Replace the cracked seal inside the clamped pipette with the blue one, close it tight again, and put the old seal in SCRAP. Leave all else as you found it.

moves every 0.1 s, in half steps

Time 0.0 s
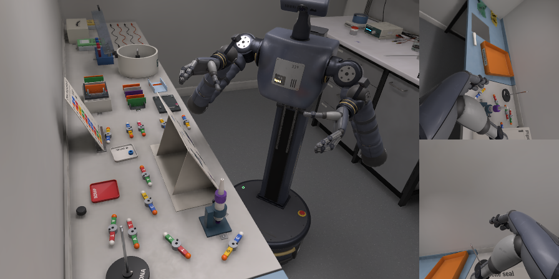C535 R500620498500536407407466487096t515488623i521606624m504606625r487607622l472604602e497682576 L588641467402516485480458588096t515512623i521394624m504394625r487393622l472396602e670692507

hold
R500496500 L500496500
R500488500e500488500 L500488500e500488500
R500478500e501478502 L500478500e501476502
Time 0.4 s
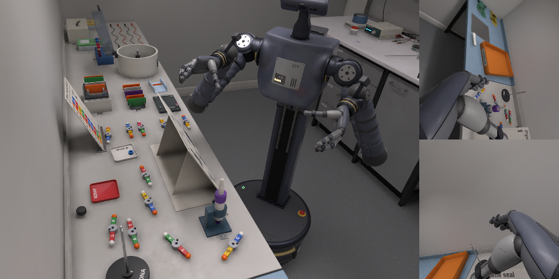C535 R500618498500536407407466487096t515488623i521606624m504606625r487607622l472604602e497681576 L588639467402516485480458588096t515512623i521394624m504394625r487393622l472396602e670691507

R501466502e499466503 L501468502e502466503
R501458502e499458498 L501458502e499460498
R498448501e500452493 L500448500e496452491
R500450500e500452493 L500450500e496452491
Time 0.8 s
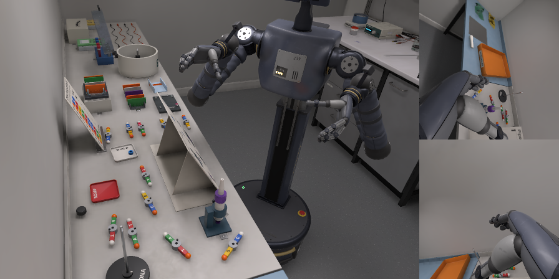C535 R500608498500536407407466487096t515488623i521606624m504606625r487607622l472604602e497673575 L588629467402516485479458588096t515512623i521394624m504394625r487393622l472396602e669682506

R500456500e499456498 L500456500e499458498
R500458500e500458500 L500456500e499458498
R500460500e501460502 L500458500e501458502
R500460500e501460502 L498460501e501460502
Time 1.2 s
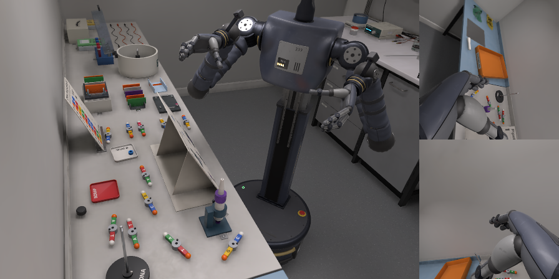C535 R500599498500536407407466487096t515488623i521606624m504606625r487607622l472604602e497663575 L588620467402516485479458588096t515512623i521394624m504394625r487393622l472396602e669672506

R500458500e500458500 L500460500e500458500
R500456500e499458498 L500456500e499458498
R500460500e499460503 L500460500e501460502
R501462502e499462503 L500460500e502460503
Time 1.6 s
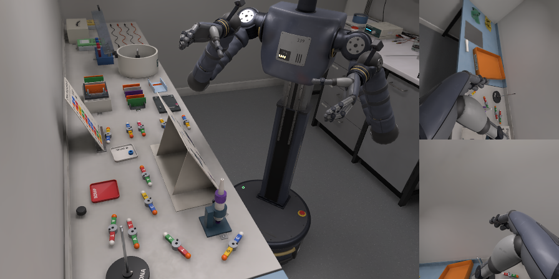C535 R500590498500536407407466487096t515488623i521606624m504606625r487607622l472604602e497654575 L588611467402516485479458588096t515512623i521394624m504394625r487393622l472396602e669663506

R501460502e501460502 L501460502e501460502
R500458500e500458500 L501456502e499458498
R500456500e500458500 L500458500e499458498
R500458500e500460500 L500460500e500460500
